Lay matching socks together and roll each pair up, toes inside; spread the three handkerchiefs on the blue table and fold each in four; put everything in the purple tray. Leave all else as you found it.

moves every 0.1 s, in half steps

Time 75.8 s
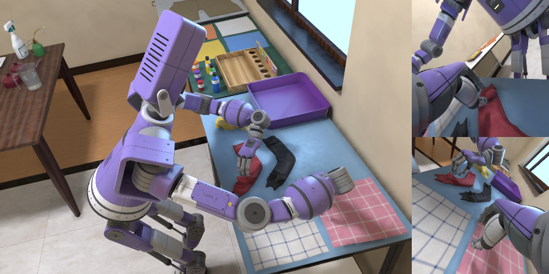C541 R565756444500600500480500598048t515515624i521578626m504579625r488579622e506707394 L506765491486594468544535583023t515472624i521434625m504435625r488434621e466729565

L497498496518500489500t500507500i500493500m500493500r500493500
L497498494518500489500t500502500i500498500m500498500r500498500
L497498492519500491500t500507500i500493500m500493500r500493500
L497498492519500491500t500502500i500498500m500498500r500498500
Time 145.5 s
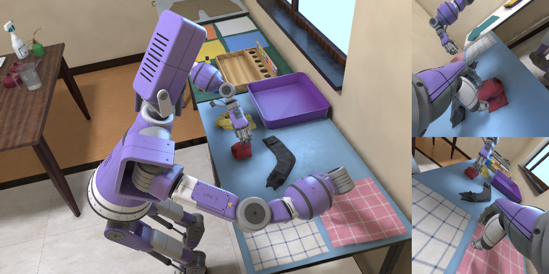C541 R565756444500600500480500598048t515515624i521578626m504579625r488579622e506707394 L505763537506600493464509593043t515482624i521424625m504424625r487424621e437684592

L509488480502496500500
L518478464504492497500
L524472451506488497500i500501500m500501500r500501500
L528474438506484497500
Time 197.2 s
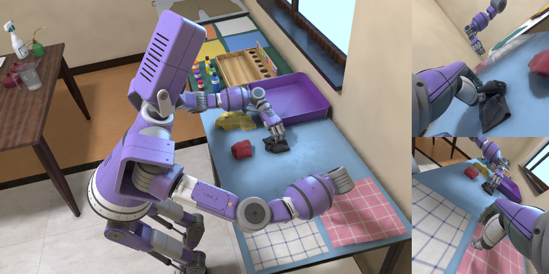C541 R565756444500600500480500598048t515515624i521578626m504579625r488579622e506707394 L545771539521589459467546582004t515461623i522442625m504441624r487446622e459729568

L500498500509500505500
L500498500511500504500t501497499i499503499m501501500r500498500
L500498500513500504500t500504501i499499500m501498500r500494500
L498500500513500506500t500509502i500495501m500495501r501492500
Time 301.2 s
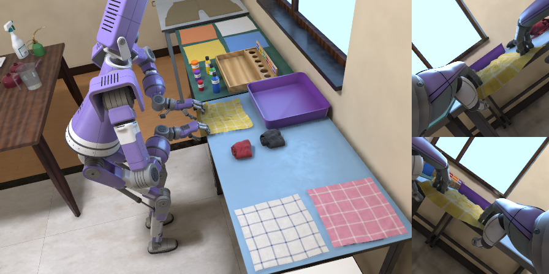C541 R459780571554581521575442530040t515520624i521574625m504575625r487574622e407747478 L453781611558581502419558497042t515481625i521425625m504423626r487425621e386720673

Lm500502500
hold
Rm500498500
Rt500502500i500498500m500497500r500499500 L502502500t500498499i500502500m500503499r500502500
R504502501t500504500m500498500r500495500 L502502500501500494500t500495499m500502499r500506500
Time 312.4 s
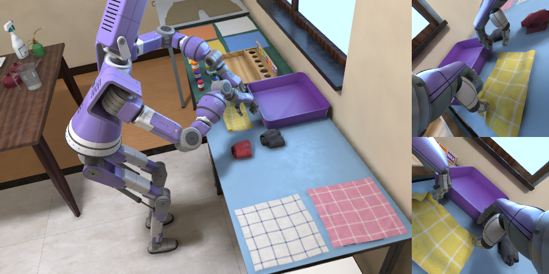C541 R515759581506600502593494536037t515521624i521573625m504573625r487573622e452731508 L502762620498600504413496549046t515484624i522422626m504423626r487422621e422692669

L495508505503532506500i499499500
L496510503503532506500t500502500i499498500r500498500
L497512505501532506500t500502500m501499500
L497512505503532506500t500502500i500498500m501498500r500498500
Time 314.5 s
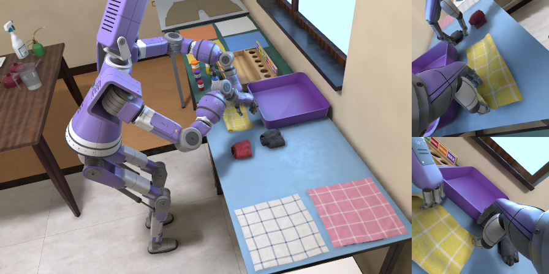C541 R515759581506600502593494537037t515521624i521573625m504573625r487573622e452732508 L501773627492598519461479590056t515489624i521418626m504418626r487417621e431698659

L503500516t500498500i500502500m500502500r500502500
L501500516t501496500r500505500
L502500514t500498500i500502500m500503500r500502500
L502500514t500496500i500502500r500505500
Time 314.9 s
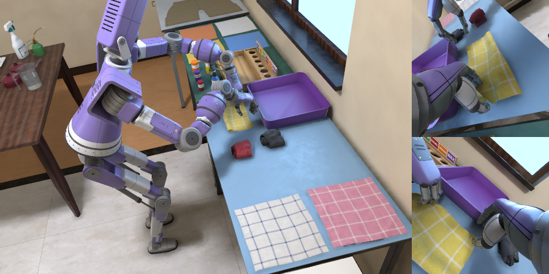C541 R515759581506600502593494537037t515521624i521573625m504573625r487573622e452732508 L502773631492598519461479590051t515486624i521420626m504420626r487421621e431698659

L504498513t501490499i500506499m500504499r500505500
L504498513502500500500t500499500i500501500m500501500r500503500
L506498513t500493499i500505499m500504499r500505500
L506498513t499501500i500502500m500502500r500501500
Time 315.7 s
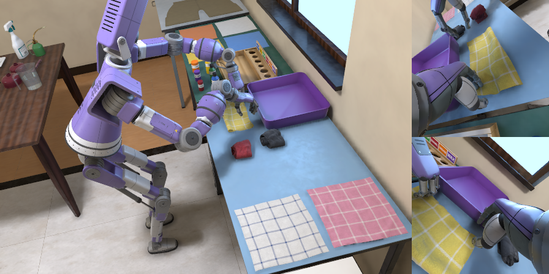C541 R515759581506600502593494537037t515521624i521573625m504573625r487573622e452732508 L503772636491597521461477589032t516474623i521429624m504426625r487428622e432699658

L504510513t499504501m500501501r501500500
L504510511t500500501i500500501m500500501r500502500
L506508511502500502500t500493499i500504500m500502500r500502500
Lt500499500i501500500m500501500r500501500
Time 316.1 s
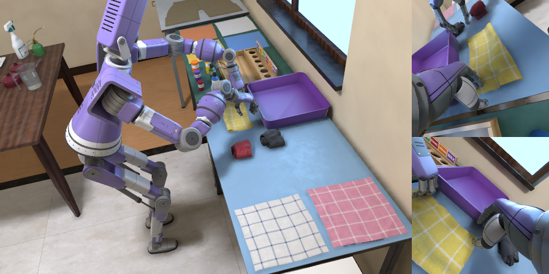C541 R515759581506600502593494537037t515521624i521573625m504573625r487573622e452732508 L504774638491597522461477589035t515476624i521428625m504426626r487430621e433700656

Lt500502500i500501500m500503500r500498500
hold
hold
hold
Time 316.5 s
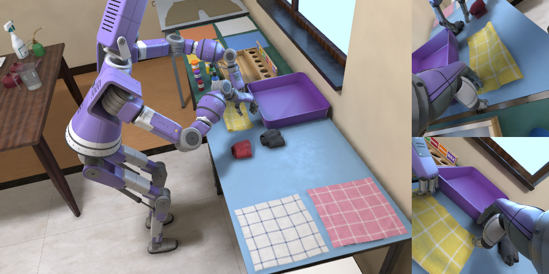C541 R515759581506600502593494537037t515521624i521573625m504573625r487573622e452731508 L505774639490597522461476589033t515477624i521429625m504429626r487428622e433700655

R494502503500502500500t500501500i500499500m500499500r500499500 L500496500
R489504506500504502500t500504500i500497500r500496500 L500490500500502498500
R479510510501508504500t500502500i500498500m500498500r500497500 L498482500498504498500
R472514513499512504500t500504500i500495500m500495500r500494500 L496478501498504498500
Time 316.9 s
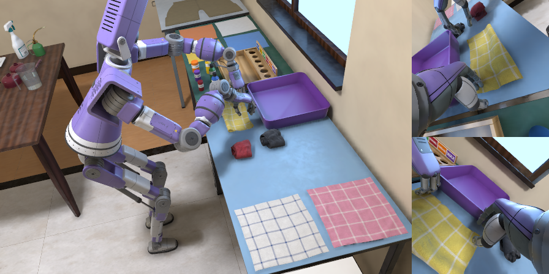C541 R512760582504600502594495533033t515523624i521570625m504572625r487570622e451732509 L504772639491597522462477590033t515477624i521429625m504429626r487428622e433699657

R470518515499516504500t500503500i500495500r500495500 L493480497498506500500
R473518517499516506500i500495500m500495500r500494500 L491488495496506501500
R475522519499516506500t499503500i500495500m500495500r500496500 L480494489494510499500
R475526521499516506500t499506500i500495500m500495500r500495500 L467498484493514497500e477494529
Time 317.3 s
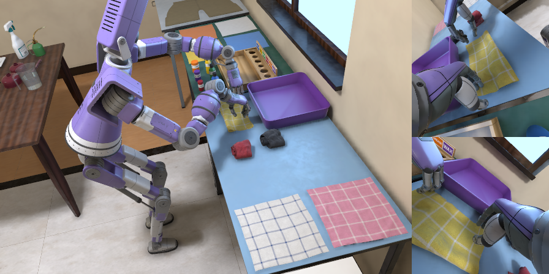C541 R507765586501600501598499522023t515526624i521564625m504565625r487564622e448735514 L501769637494598519468480592033t515477624i521429625m504429626r487428622e431698659

R479530520499516506500t500503500i500495500m500495500 L458502479493516497500
R482530515499514506500t500503500m500495500 L460504479491516497500
R490532510499510504500t500503500 L473510483494512499500
R493532507498508502500 L484516491496506501500
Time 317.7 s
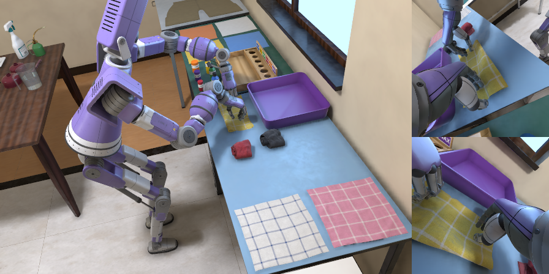C541 R503771588497600500599503513014t515531624i521560625m504560625r487561622e446737519 L495771633497599516476484596033t515477624i521429625m504429626r487428622e426698664

R497526505t500504500 L495520497
R498520502i500497499m500499499 L498518498
Rt500501500i500499500m501500500 L500510498
R500504500t500502500i500498500m500499500 L500504500
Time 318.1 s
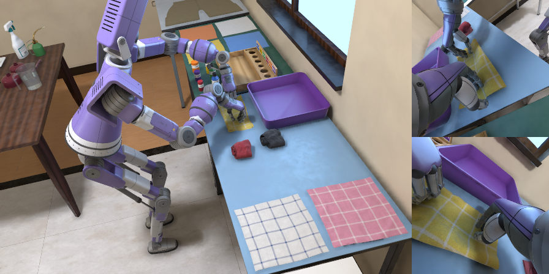C541 R503774589497600500599503511010t515534624i521558625m504559625r487561622e444738520 L494774633496599515477484596033t515477624i521429625m504429626r487428622e426700664

Rt501506498i499497499m500498500
Rt500500501i500501500m499500500
Rm500501500
R500500500t499497501
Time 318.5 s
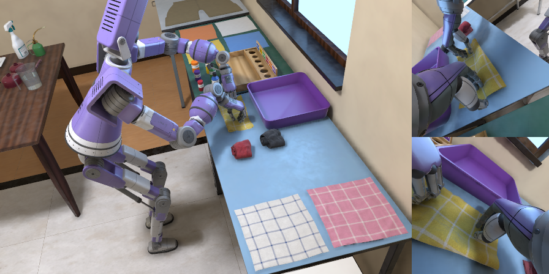C541 R503774589497600500599503512009t515534625i521559625m504559625r487561622e444738520 L494774633496599515477484596033t515477624i521429625m504429626r487428622e426700664

R500506500 L500506500
R500512500 L500510500
R500510500 L500510500
R500504500500498500500 L500506500
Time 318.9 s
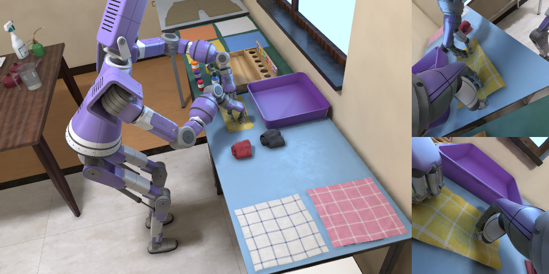C541 R503776589497600500599503512010t515534624i521559625m504559625r487561622e444739520 L494775633497599515477485596032t515477624i521430625m504430625r487428622e426700663

R500502498500492500500 L489506496500494500500
R497502496500486500500 L476504492500486500500m500499500
R495502495500482500500 L465504488500482502500
R495502495500478500500 L461504487500480502500i500498500
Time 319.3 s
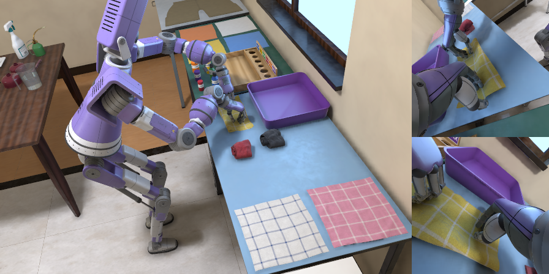C541 R502776588497600500598503522010t515534624i521559625m504559625r487561622e444739518 L490775631495599515468485593032t515477624i521430625m504429625r487428622e422700667

R497502494498476500500 L461504485500476500500
R497502496500476500500 L459504485500474500500m500499500
R497502496500474502500i499501500 L456504481500474502500i501498501
R495502497500474502500 L456504479500474502500
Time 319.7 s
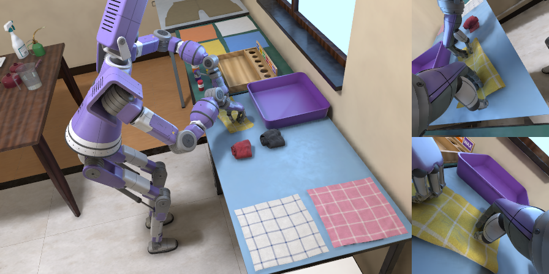C541 R502776587497600499592503539010t515534624i521560625m504559625r487561622e445738513 L482775627493599514452485586033t515477624i521430625m504429625r487428622e415698672

R498502498500472500500 L455504477500472502500
R498502500500470500500i500500501 L455504476500470502500i500498500
R498502500500470500500 L457504473500470502500
R498504500500468500500 L456504471500468500500i500497500
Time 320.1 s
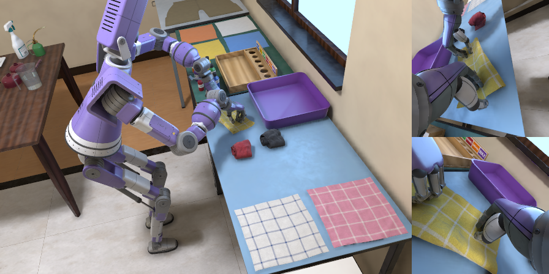C541 R501776587498600498582503557010t515534624i520559626m504559625r487561622e446737509 L473775622490599512435484574033t515477624i521429625m504429625r487428622e409697676

R498504502500468502500 L458504471500468500500
R499504504498468502500i501501500 L460504471500466502500
R499502506500468500500 L464504470500466502500
R501502508500468500500i501502500 L466504467500466500500i500499501
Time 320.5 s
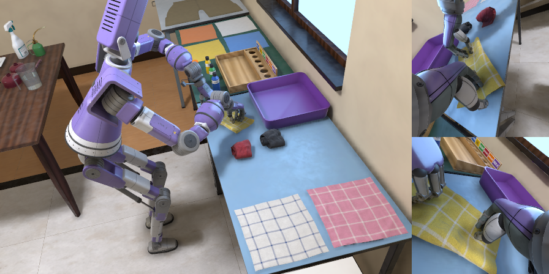C541 R501776588498600498567503575009t515534624i521558625m504559625r487561622e449734507 L466775616488599509419485557034t515477624i521428625m504429625r487428622e405699677

R504502509500466500500 L470504467500466500500
R506502511500466500500i500503501 L476504468500466502500
R508502513500468502500 L482504467498468502500
R509502515500468502500i500503501 L484504466500468502500
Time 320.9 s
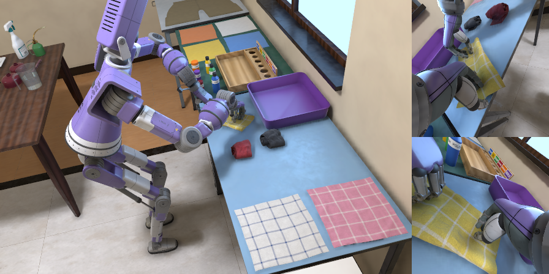C541 R502776591498600497547503588010t515534624i521558625m504559625r487561622e452731508 L461775609486599505408485537033t515477624i521429626m504429625r487428622e404703676

R507502515500468500500 L486504468500468500500
R505504515500468500500i500503501 L488504466500466500500i501498500
R504502513500470500500i500504501 L490504467500468502500
R504502513500470500500 L492504469500470502500
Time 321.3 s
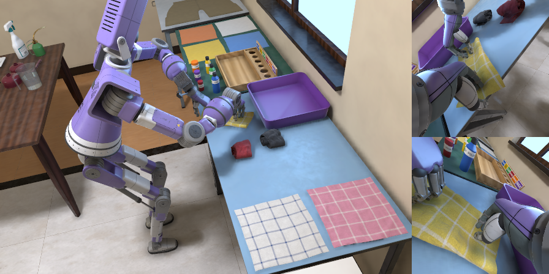C541 R503776593499600497529503596010t515534624i521558625m504559625r487561622e455728512 L460775603485599502403485517033t515477624i521429625m504429625r487428622e407709672

R504502513500470500500i501504501 L494504468500470502500
R502504514500472500500 L497502470500472500500
R502504512500474500500 L499504472500474500500m500501500
R500502514498476500500i500504501 L499504472500474500500
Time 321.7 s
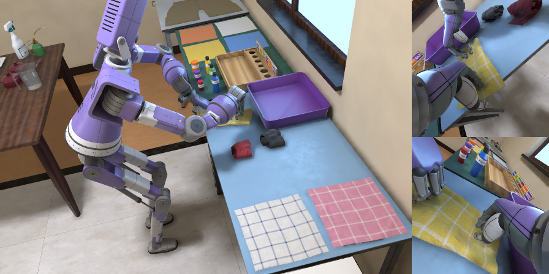C541 R504776596500600497509503600010t515534624i521559625m504559625r487561622e457725517 L459775597485599499401485498033t515477624i521429625m504429625r487428622e412715666

R500502512498478500500 L500504476500476502500
R500502512500478500500 L502504477500478502500
R499504508500480500500 L502504479500480502500
R499504508500482500500 L502504479500482500500i500498501
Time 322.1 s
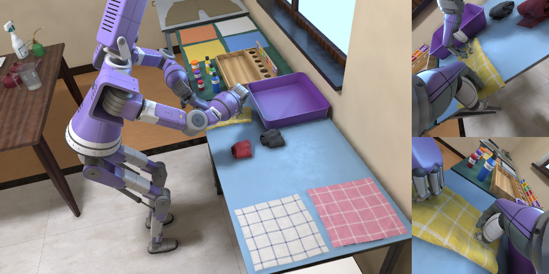C541 R504776598501600497491503600010t515534624i521560625m504559625r487561622e459722522 L460775591485599496403485481033t515477624i521429625m504430625r487428622e415720660

L500504488500488500500
R500502502i500503501 L499504496
R500502500498500500500 Li500498500
hold
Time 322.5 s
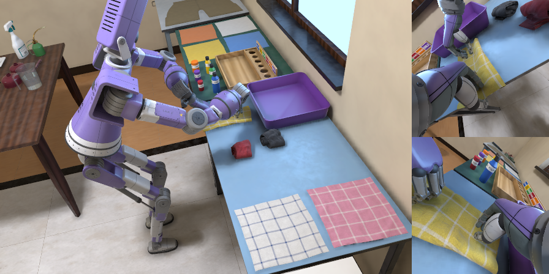C541 R504776599501600497488503599011t515534624i521560626m504559625r487561622e459721524 L460775590486599496404485477033t515477624i521429626m504429625r487428622e416722658

hold
Ri500502500
R502500500m500501500 Lt500501500m500499500
R502486500 L496506501502500500500i500497500
R500470500t500499500i501502501 L494506499503500495500r500499500
R500458500i501500500 L494508499505500493500m500499500
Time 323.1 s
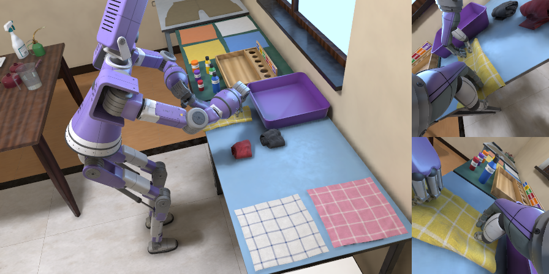C541 R504773599500600496488504599012t515534624i521562626m504560625r487561622e460720523 L460775590487599497404487477034t515478624i521428625m504429625r487428622e416722658

R499458496t500497500i500501500m500503500r500503500 L494508499505500491500t500501500i500496501m500498500r500499500
R490462475502510500500 L489508498504500487500r500499500
R479470451502518500500t500497500 L487510498505500483500t500502500i500495501m500497500r500499500
R472476436502522502500t500496500i500502499m500503500r500503500 L487512498507500481500r500499500
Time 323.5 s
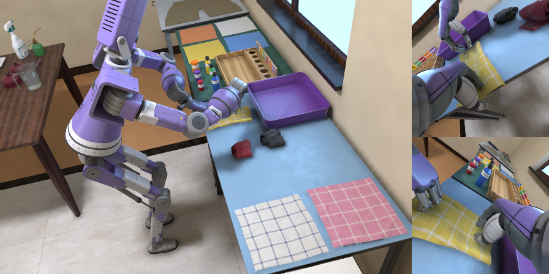C541 R502765594501600497495503600017t515531624i521563626m504563625r487563622e460721514 L459776590498600500403498477037t515479624i521426625m504427625r487427622e415724657

R472476436502522502500t500497500 L487512498506502479500t500502500m500498500r500498500
R472476436502524502500t500496500i500504500m500504500r500504500 L488514500504502479500i500497500e487512498
R472474436502524500500 L486514500504502479500t500502500i500497500m500498500e487510498
R472474434502524500500t501495500i500505500m500504500r500505500 L486512499506502479500
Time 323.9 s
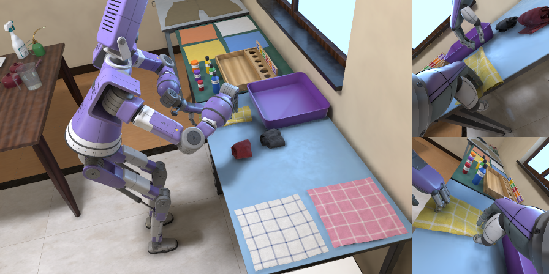C541 R496760581501600499512501599024t514527624i521566625m504567625r487567622e455725497 L457777590514599503403514478042t515481624i521423625m504424625r487425622e412727657

R470476436502522502500t501498500i500502500m500502500r500502500 L487512498506502479500i500499500m500500501
R466482433502524502500t500496500i500504500m500504500r500504500 L490512500506500477500i500501500
R461490432502526500500 L490514500506500477500i500502500m500502501
R459494428504530499500t500495500i500505500m500505500r500505500 L492514499506502475500i500503500m500503500
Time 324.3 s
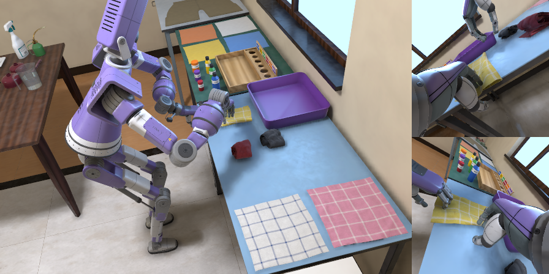C541 R490756569501600501526499596031t515524624i521570625m504570625r487571622e448725481 L456778589528596507407529479045t515482624i521422626m504422626r487425622e409730655

R457494430504530499500t500498500i500502500m500502500r500502500 L492514501505502473500m500504500
R459494432504528499500t500496500i500504500m500504500r500504500 L492514501505502473500m500505500e488514492
R459496428504528497500i500502500m500502500r500502500 L492514499506502475500m500505500e492514489
R459496428504528497500t500495500i500504500m500504500r500504500 L492514499506502475500m500506499e492516487
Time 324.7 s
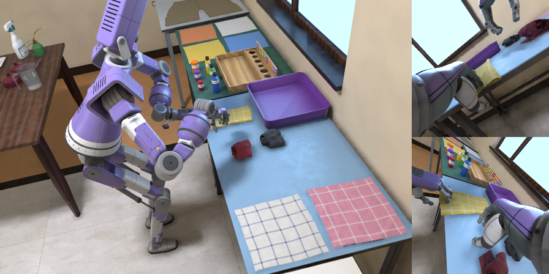C541 R481755552503600504548495587040t515519624i521575625m504575625r487575622e435723464 L456780590549587511415550483044t515482624i521424626m504422626r487425622e407733654

R460496436504526499500i500503500e443458429 L492514499504500477500i500502500
R475496460502516500500 L494510499503500485500m500506499
Lm500506499
hold
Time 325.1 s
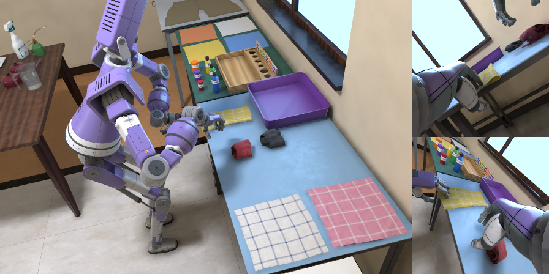C541 R475754543504600505559493581046t515516624i521577625m504577625r487578622e427717454 L455781589559580513422560484043t515482624i521424626m504424626r487425622e405736652

hold
hold
Li500502499m500506498
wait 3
Li501500500m500504499r500501500
L500504502500500500500i500499500m500501500r500504500
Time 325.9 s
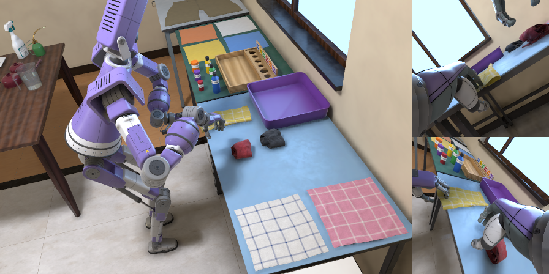C541 R475754543504600505559494581046t515516624i521577625m504577625r487578622e427717454 L455781589559580513422560484042t515482624i521425625m504425625r487425622e405736652

L503502504498500498500t501493499i500503500m500502500r500505500
L505500503t500498500i500501500m500499500r500502500
L507498503t500496500i500503500r500505500
L506498501t500497501i500503501
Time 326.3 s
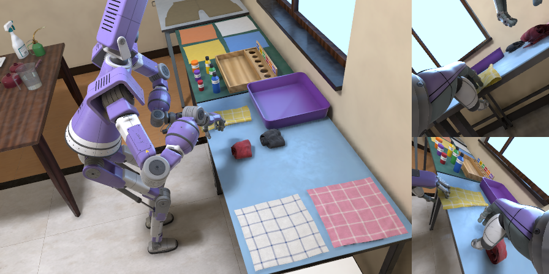C541 R475754543504600505559494581046t515516624i521577625m504577625r487578622e427717454 L456781590559580512422561484038t515478624i521426625m504425625r487429622e405735652

L504496501498500502500i500506501m500499501r500505500
L504496501499500504500t500496500i500504500r500503500
L504496501499500504500t500495500i500506500r500504500
L504496501499500504500t500495500i500507500
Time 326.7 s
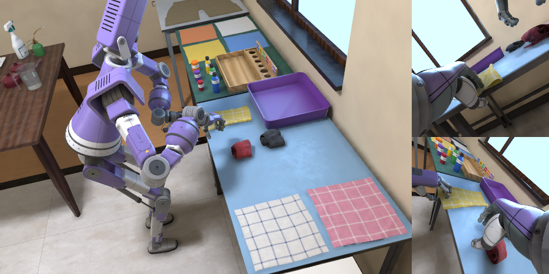C541 R475754543504600505559494581046t515516624i521577625m504577625r487578622e427717454 L457780590558581512421559483031t515474624i521431626m504424626r487434622e406735653

L504496501499500506500t500496500r500504500
L504496501499500508500t500496500i500507500
L504496501498500511500t500495498i500506498m500503499r500499500
L504494501498500513500t501485495i499511496m500507498r500499500
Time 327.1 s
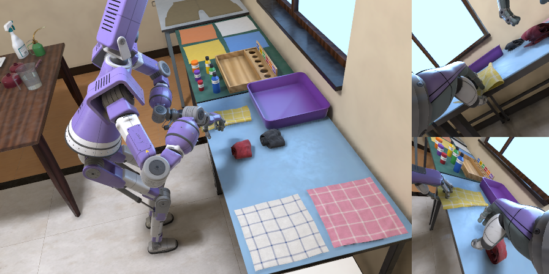C541 R475754543504600505559494581046t515516624i521577625m504577625r487578622e427717454 L457779590553584511418554483023t515468624i521436626m504424626r487438622e406733654

L504494499498500513500t500497500i500507499m500505500r500504500
L504492499498502511500t499501502i500503501m500509501
L504490501498502511500t499505503m500503501r500505500
L504488501498500511500t500499501i500502500m500505500r500503500
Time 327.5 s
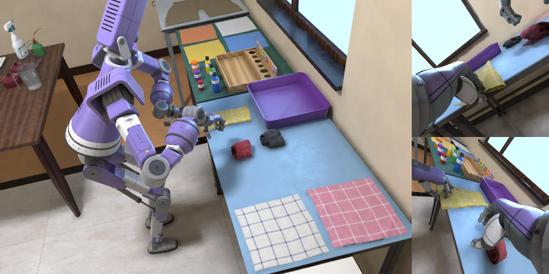C541 R475754543504600505559494581046t515516624i521577625m504577625r487578622e427717454 L458777590545589509413546483013t515465625i521442626m504433626r487442622e407731655

L504488501497500509500m500506500
L502490500499500506500
L502492500501500506500m500506500
Lm500506500e510494500
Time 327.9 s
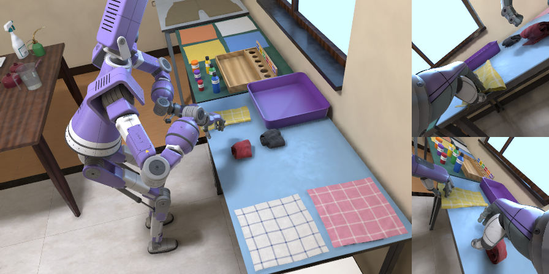C541 R475754543504600505559494581046t515516624i521577625m504577625r487578622e427717454 L458775590541591508411542482006t515463625i521444625m504440626r487443622e408730656

Lt500494498i500503499m500502499r500504500
Lt501484494i499509497m500504498
Lt502481492i499511496m501504497r500504500
Lt501487495i499508497m500503498
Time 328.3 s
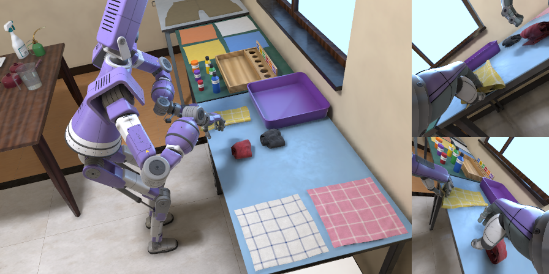C541 R475754543504600505559494581046t515516624i521577625m504577625r487578622e427717454 L458775590541591508411542482000t515458623i521445625m504444624r487447622e409729656

Lt502490497i500507498m500501500
Lt501491497i500506498
Lt501492497
Lt501494498i499505498r500501500
Lt501496499i500504499m500499500
Lt501498499i500503499
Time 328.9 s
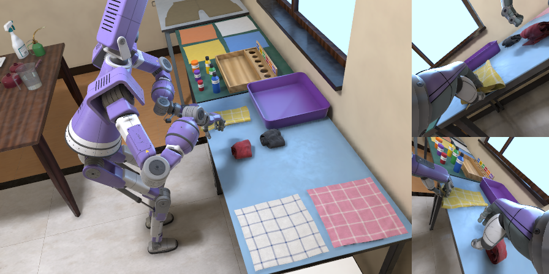C541 R475754543504600505559494581046t515516624i521577625m504577625r487578622e427717454 L458775590541591508411542482000t515458623i521445625m504442625r487448622e409730656

L496498501498500500500
L492494499498500502500t501498500
L486486499499498506500t501493498i499505498m500501499
L481478495498498511500t502488496i499508497m500503499
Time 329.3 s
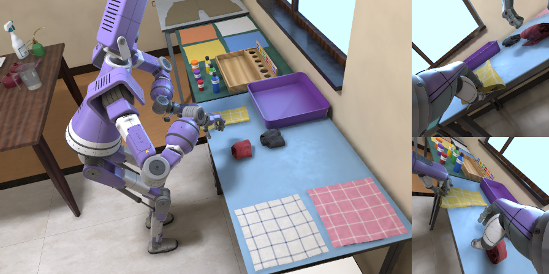C541 R475754543504600505559494581046t515516624i521577625m504577625r487578622e427717454 L456773590538592508410539481000t515458624i521445625m504442624r487448622e409729656

L485470495496500513500
L494466499498502513500
L507464503498500511500
L517462503498500511500e523478506
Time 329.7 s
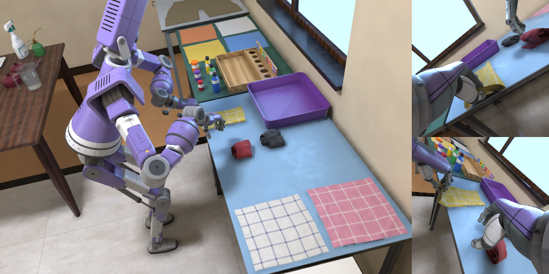C541 R475754543504600505559494581046t515516624i521577625m504577625r487578622e427717454 L455766590530595506407531481000t515458623i521445625m504443624r487449622e410728657

L523460502498502511500e527474505
L527462503498502511500e525472506
L529468503498502511500
L531472505498502511500
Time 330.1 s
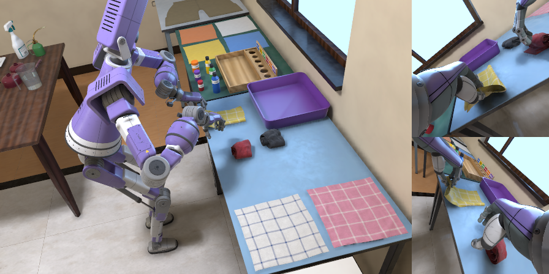C541 R475754543504600505559494581046t515516624i521577625m504577625r487578622e428717454 L461759590523597504405523482000t515458623i521445625m504444624r487449622e415722659

L531478505498502511500
L534480506498500511500
L538482506498500511500
L541484505498502511500
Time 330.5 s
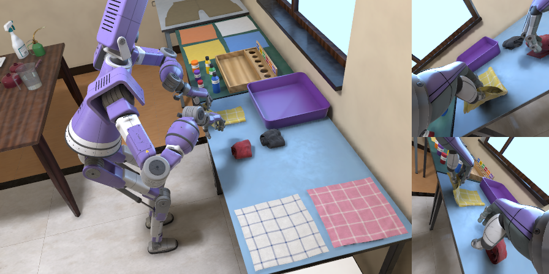C541 R475754543504600505559494581046t515516624i521577625m504577625r487578622e428717454 L467755591515599502403515482000t515458623i521445625m504444624r487449622e418718660

L544484506498502511500
L542486507498500511500e520476500
L544490506498500511500e520476498
L544494506500502510500
